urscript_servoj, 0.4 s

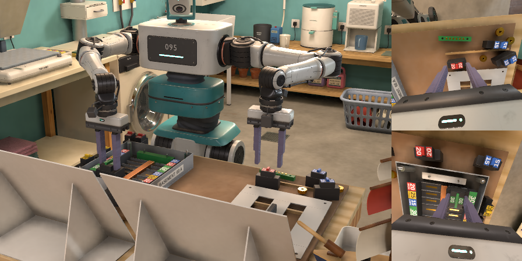R joints 94 -4 -105 47 -76 82 -131, 564 16 77, 0 1 -100, 1 -100 -1, 41. L joints 80 88 -79 108 -90 92 -155, 369 465 99, 0 0 -100, -8 100 0, 58. Torso joints 348. Base. Camera 1817 980 749, -83 -44 -34, -46 89 -1
servoj([1.6484, -0.0738, -1.8329, 0.8169, -1.3260, 1.4258, -2.2854]) # right
rq_move(172) # right
servoj([1.3984, 1.5283, -1.3777, 1.8839, -1.5716, 1.5971, -2.7097]) # left
rq_move(139) # left
set_torso([0.348])
set_base([0.000, 0.000, 0.0000])

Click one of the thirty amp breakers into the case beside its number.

servoj([1.5966, -0.0984, -1.8497, 0.7629, -1.3407, 1.3967, -2.3128]) # right
rq_move(192) # right
servoj([1.3979, 1.5137, -1.3784, 1.8656, -1.5721, 1.6021, -2.7135]) # left
set_torso([0.346])
set_base([0.000, 0.000, 0.0001])
